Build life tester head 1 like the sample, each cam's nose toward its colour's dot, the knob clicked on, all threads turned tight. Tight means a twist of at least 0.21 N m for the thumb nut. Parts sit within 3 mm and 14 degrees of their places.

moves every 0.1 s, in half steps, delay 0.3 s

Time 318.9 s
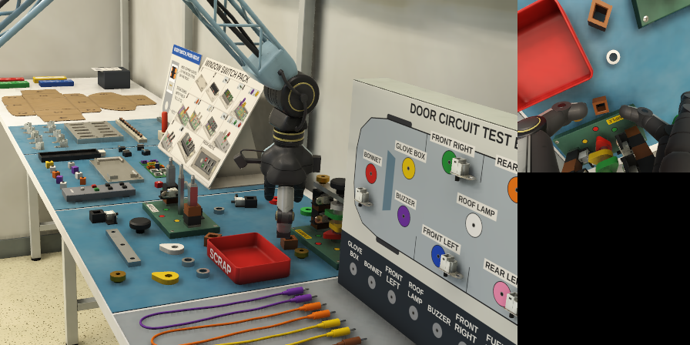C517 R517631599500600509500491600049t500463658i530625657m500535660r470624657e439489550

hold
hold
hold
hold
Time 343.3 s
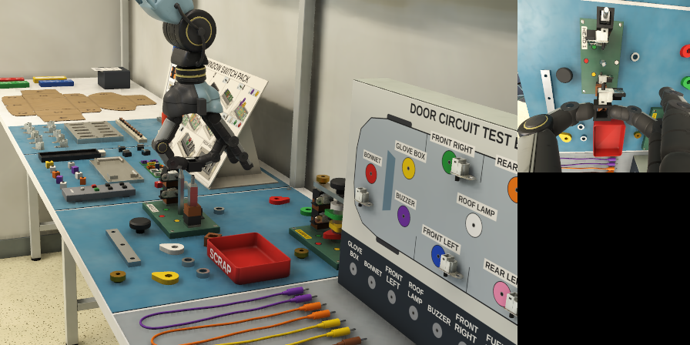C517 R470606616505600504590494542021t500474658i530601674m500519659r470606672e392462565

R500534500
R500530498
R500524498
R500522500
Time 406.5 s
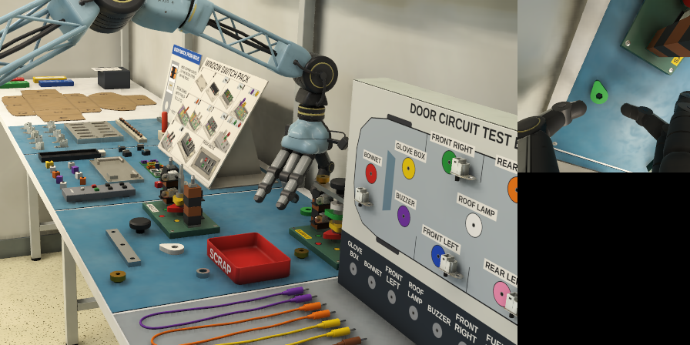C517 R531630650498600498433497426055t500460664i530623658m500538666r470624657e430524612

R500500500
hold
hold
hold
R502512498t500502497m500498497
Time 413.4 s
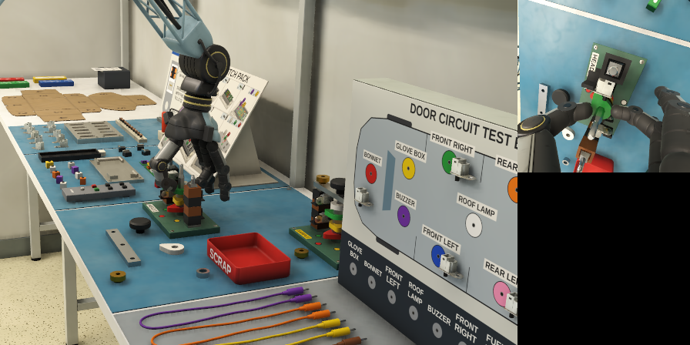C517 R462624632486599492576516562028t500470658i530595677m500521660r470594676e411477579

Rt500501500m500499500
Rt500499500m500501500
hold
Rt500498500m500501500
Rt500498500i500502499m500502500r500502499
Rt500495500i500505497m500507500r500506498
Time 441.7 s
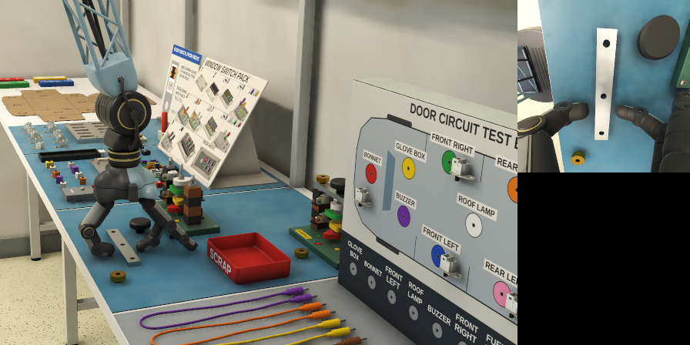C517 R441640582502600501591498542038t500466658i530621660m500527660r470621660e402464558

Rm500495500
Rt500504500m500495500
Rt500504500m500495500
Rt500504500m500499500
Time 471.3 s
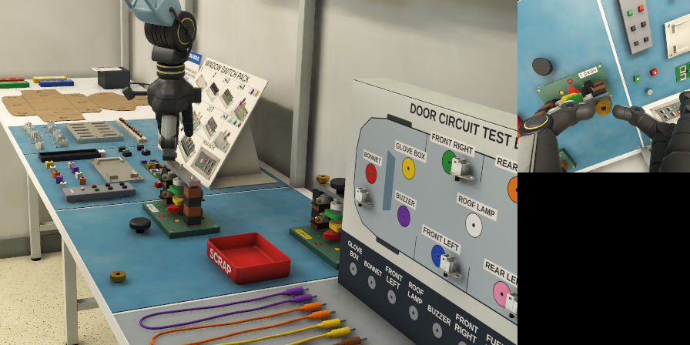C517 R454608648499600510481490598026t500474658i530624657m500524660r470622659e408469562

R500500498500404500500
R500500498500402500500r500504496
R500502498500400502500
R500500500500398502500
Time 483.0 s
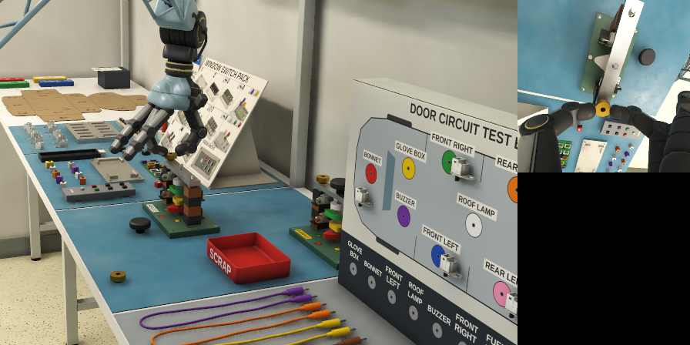C517 R454609647492600495418490444020t500476658i530621660m500519660r470620661e433484553

R500502502500604500500i500497502m500494498r500498502
R500502502500604500500t500504499i500497502m500493497r500497502
R500502502500602500500i500496503m500492497
R500502502498600500500i500496503m500491496r500499501
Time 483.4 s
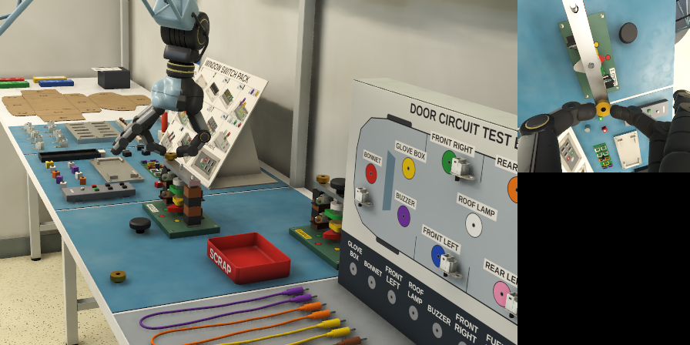C517 R454609648490599501401490505020t500476657i530617663m500520660r470616664e425478555

R500502502498598498500t500505498i500496503r500497502
R502502502500596498500i500496503m500490496
R502502502500592500500t500506497i500496502m500489495r500499501
R502502502500590500500i500496502r500498501
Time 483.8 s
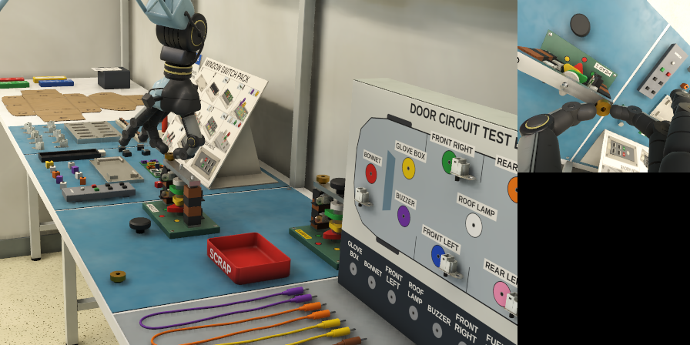C517 R454609648493599507430490571020t500476658i530613666m500520660r470615665e415472559

R502502500500588500500t500507497i500497502m500488494r500497501
R502502500500588498500t500508497i500497502m500487494r500499500
R504502500500586500500i500497502r500496502
R504502500498584500500t500509496i500496502m500486493r500495503
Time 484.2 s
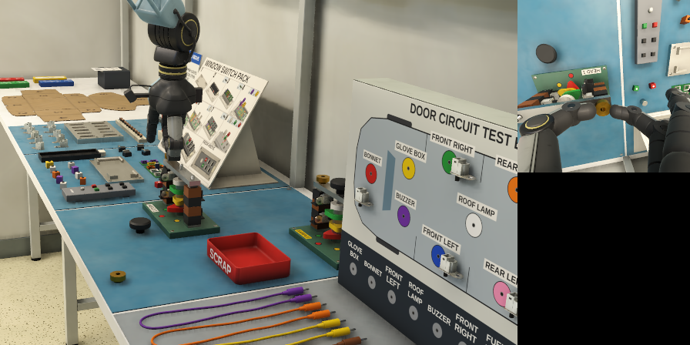C517 R454609648499599510490490599020t500476658i530608669m500519660r470611668e406468564

R504502500498584500500i500496502m500485492r500493504
R504502500500584498500t500510496i500496502r500494503
R504502498500584498500t500510495i500497502m500484491r500495503
R504502498500586500500t500511495i500497502m500483491r500496502
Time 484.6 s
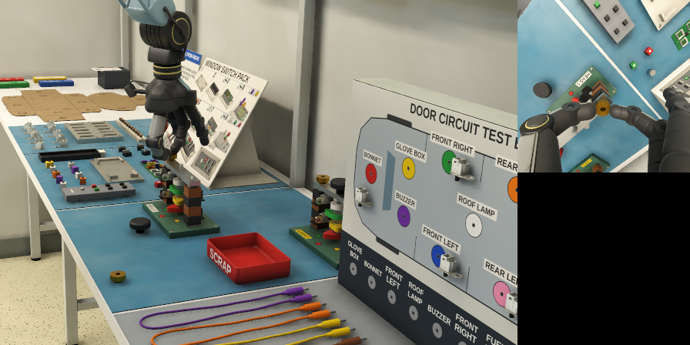C517 R454609648505600509550490586020t500476658i530605671m500519660r470606670e398466570

R504502498498586500500i500496502m500482490r500496502
R504502498498586498500
R502502498498588498500t500512494i500496502m500481489r500496502
R502502498500588500500
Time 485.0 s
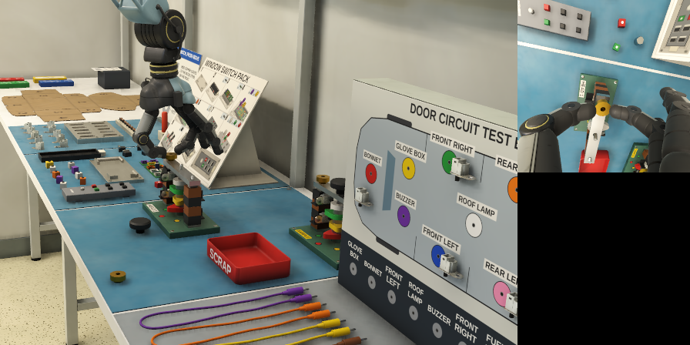C517 R454609648509600504591490541020t500476658i530601673m500519660r470601673e391466577

R502502498500590500500
R502502496500592498500i500498501r500498501e485510531
R502502496498594498500
R502502498498596500500
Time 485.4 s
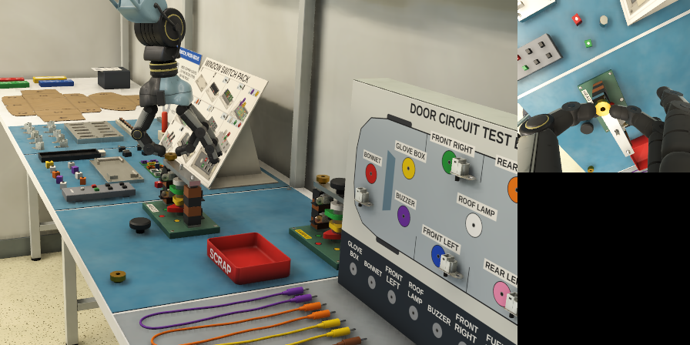C517 R454609648509600498597491479020t500476658i530597675m500519660r470597675e387467584

R502502498498598500500
R502502498498602500500
R500502498498604500500
R500502498498604498500
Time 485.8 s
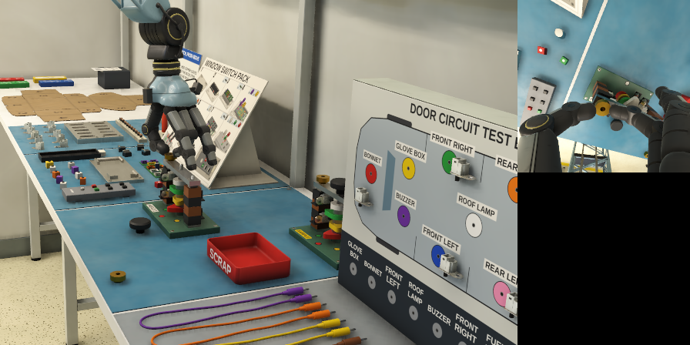C517 R454609648506600492561490422020t500476658i530596676m500519660r470596676e384470590

R500502498498604498500
R500502498500596500500
R500502498500580500500
R500502498498556500500
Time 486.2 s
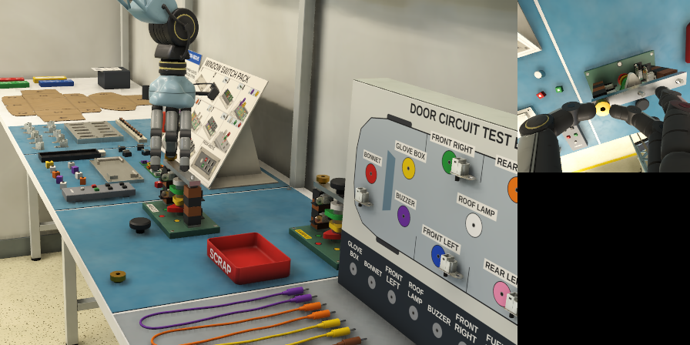C517 R454609647499599490491490401020t500476658i530596676m500519660r470596676e380473597

R500502500498526500500
hold
hold
Rt500509496i500499500m500485492
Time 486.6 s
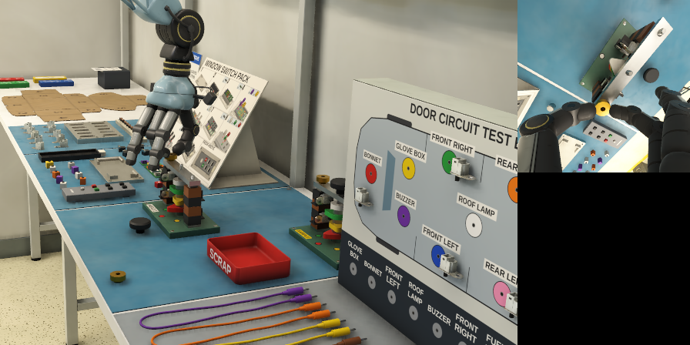C517 R454609647494599492443490418020t500476658i530596676m500519660r470596676e379474600

R500502500500494500500t500503499m500495498
R500502500500480500500t500499500i500501500m500501500
R500502498500464502500i500501500
R500502498500434502500t500498500m500501500
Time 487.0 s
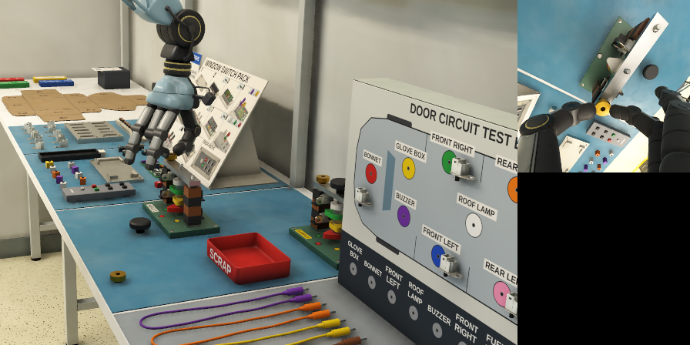C517 R454609647494600492444490418020t500476658i530595676m500519660r470596676e379474600

R500502498500410500500t500498500m500502500
R500500500500398500500t500496500m500503500
R500500500500396500500
R502500500500396500500t500497500
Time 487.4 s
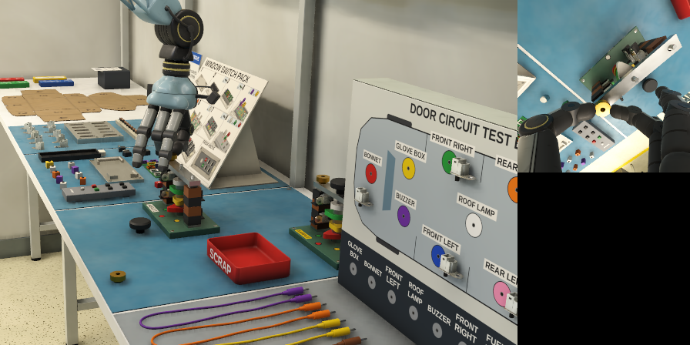C517 R454609647498599490484490402022t500475658i530596676m500520660r470596676e381473597

R500498500502398500500t500499500i500507497m500502500r500507497
R500500500502400500500t500502500i500517490r500516491
R500500500500402500500i500517490r500517490
R500498500500404500500i500515490r500516490
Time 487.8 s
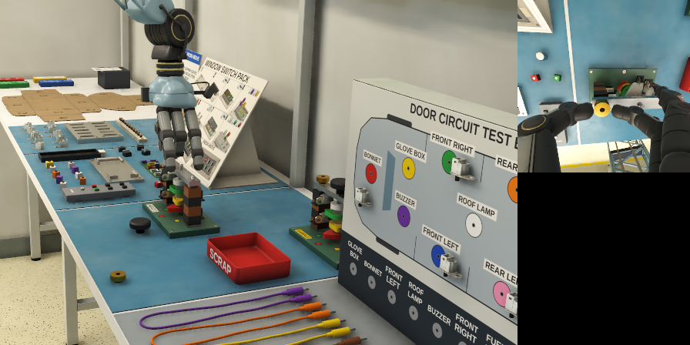C517 R455609647505599491556490417028t500472657i530597676m500523660r470597675e383470591

R500500500500408502500i500513490r500513491
R502498500500410502500i500511492r500511492
R500500500500412500500r500507494
R500500498502412500500i500504496r500504496
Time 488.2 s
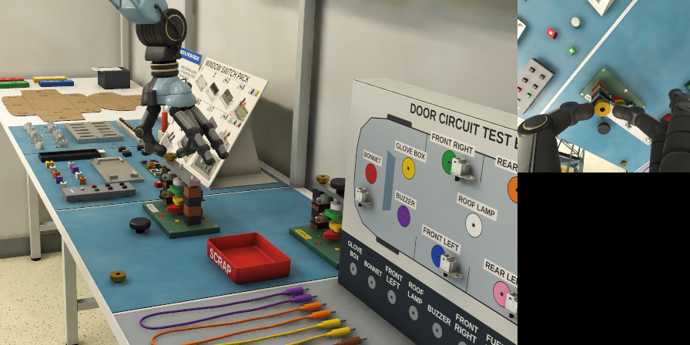C517 R455609648510599497596490473027t500474657i530616664m500524660r470616664e387468584

R500500498502414502500
R502500498500416502500i500501499e534498462
R500500500500416500500r500503498
R500500500500416500500r500503498
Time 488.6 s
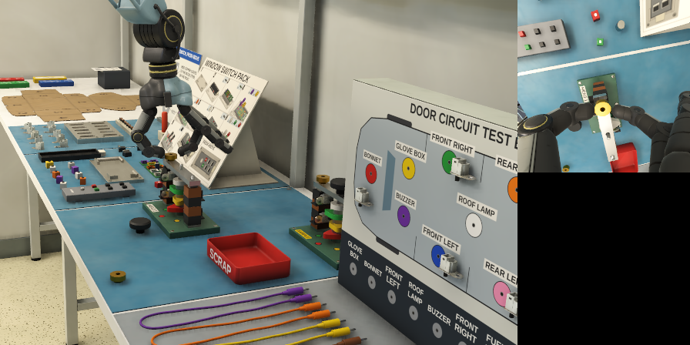C517 R455609648510599503593490536027t500474658i530623658m500524660r470620661e391466577

R500500500500414502500r500504497
R500500500500414502500r500504496
R500500500502416502500
R500500500502416502500
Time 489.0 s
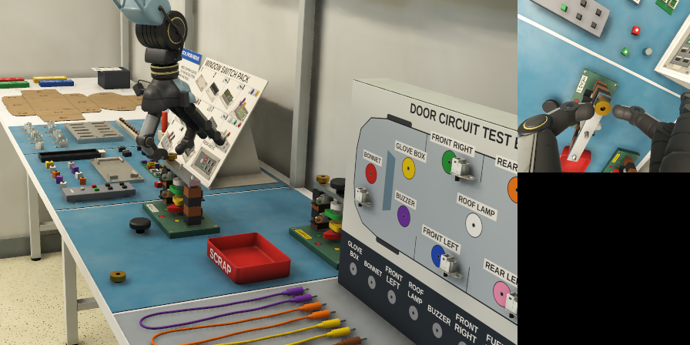C517 R454609648507599507561490578027t500474658i530624657m500524660r470621660e396466572

R500500500500414502500i500501500
R500500500500412500500
R498500500500410500500
R500502498500406502500
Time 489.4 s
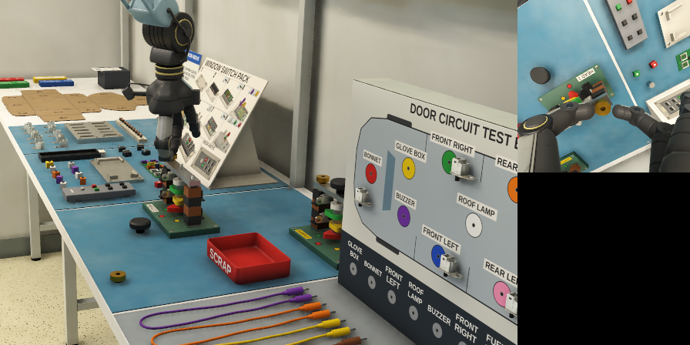C517 R454609648500600510496490599027t500474658i530625657m500524660r470624657e406468564

R502502500500404502500
R500500498500404502500
R498498500500402500500
R500500500500400500500
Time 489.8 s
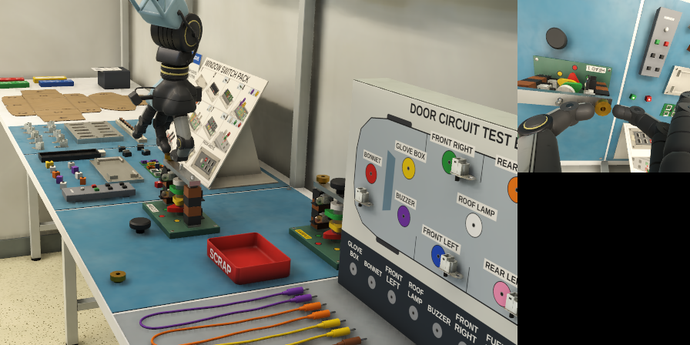C517 R454609648494600508434490575027t500474658i530624658m500524660r470625657e416472559

R500502500500398502500e553534481
R500500500500396502500
R500500498500396500500
R500500500500402500500
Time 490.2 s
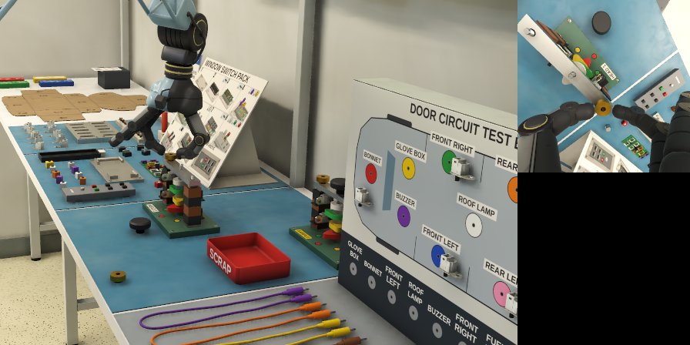C517 R454609648490600502401490512027t500474658i530624658m500524660r470625657e425478555

R500500500500414500500
R502502500500432500500
R498500500500464500500
hold
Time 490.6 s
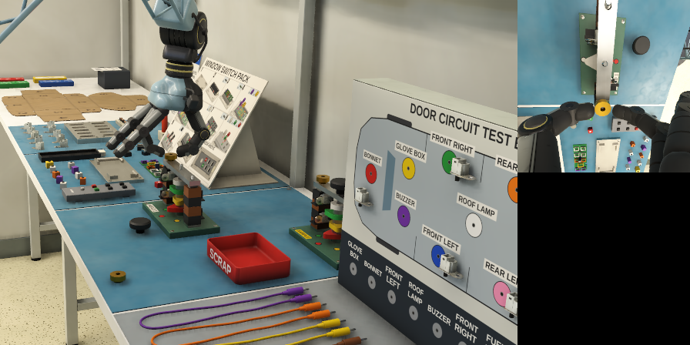C517 R454609647492600495417490445027t500474658i530624658m500524660r470625657e433484553

R500500500500500500500
hold
hold
Rt500502500m500497499
R498500498500502500500t500505500m500495499
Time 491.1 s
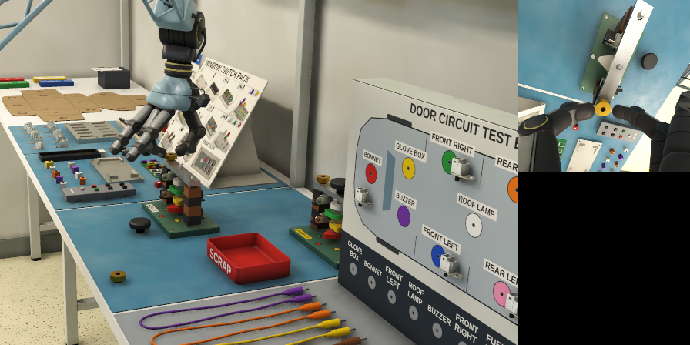C517 R454609647493600494428490432027t500474658i530624658m500524660r470625657e435486553

R500500498500504500500m500495500
Rt500499500m500495500
R500500500500504500500t500501499m500497499r500499501
R500500500500506500500t500502498i500499501m500495497r500496504
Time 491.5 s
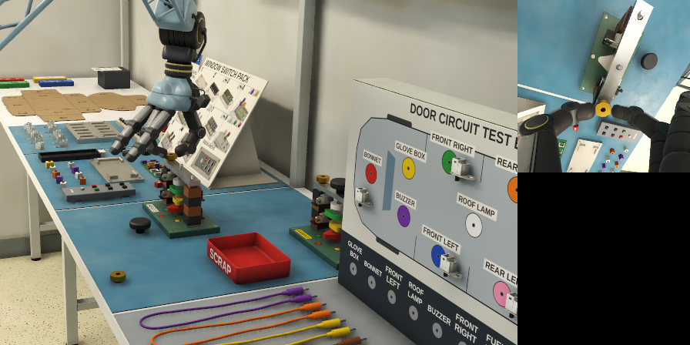C517 R454609647493600494427490433022t500476658i530624658m500521660r470625657e435485552

R500500500500512500500t500504498i500498502r500494505
R500500500500522500500i500497503m500495498r500493506
R500500500500546500500t500503499r500497503
R500500502500570500500t500504499i500497502r500496503
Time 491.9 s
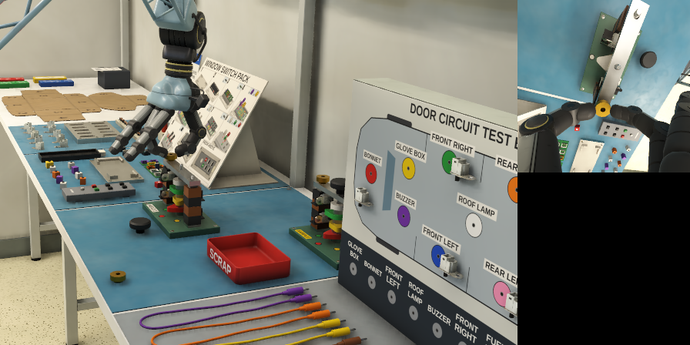C517 R454609647492600494423490437021t500476657i530623659m500520659r470622659e434485553

R498502502500590500500i500498502m500494498
R500502500500600500500t500504498i500497502m500493497
R500502500500602500500i500495504r500496503
R500502500500602500500t500505498i500496503m500493497r500496503
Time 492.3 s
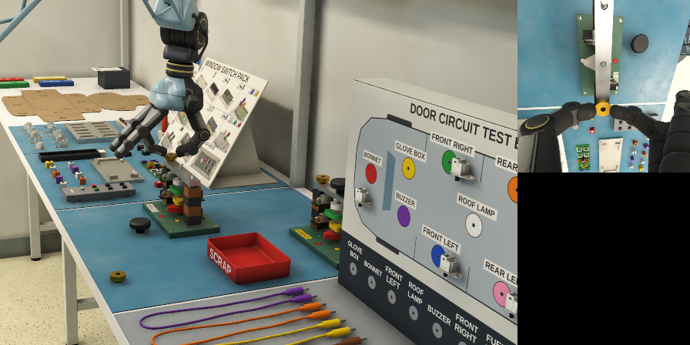C517 R454609648490599498403490478019t500477657i530619662m500519659r470616664e430481554

R500500500500600500500i500495504m500492497r500495503
R500502500500598500500t500506498m500491496
R500502500498596500500i500496502m500490496r500497502
R500502500498594500500t500507497i500498501m500489495r500497502
